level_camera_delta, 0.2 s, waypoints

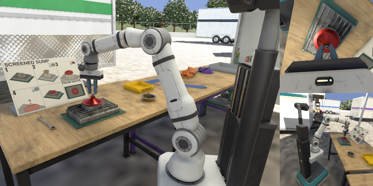R -242 328 971, 0 100 0, -98 0 21, 21. Base. Camera 461, 1 32 95, 100 -3 0

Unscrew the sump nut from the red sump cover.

R500500500500548500500
